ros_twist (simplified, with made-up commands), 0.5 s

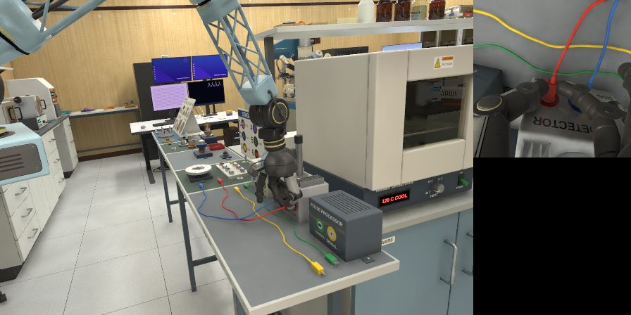R 732 -222 914, 14 -3 -99, 15 99 -1, 8, tips 0 -16 174, 30 94 176, 0 15 177, -30 94 176. Camera 100 -828 1308, 59 76 -27, 78 -62 -8

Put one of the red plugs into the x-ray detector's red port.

twist: {linear: {x: -0.006, y: 0.003, z: 0.016}, angular: {x: 0.00, y: 0.00, z: 0.01}}
gripper: {position: 0.020}
thumb: {thumb_x: 0.000, thumb_y: -0.080, thumb_z: 0.037}
index: {index_x: 0.000, index_y: 0.007, index_z: -0.004}
middle: {middle_x: 0.000, middle_y: 0.116, middle_z: 0.071}
ring: {ring_x: 0.000, ring_y: 0.007, ring_z: -0.004}
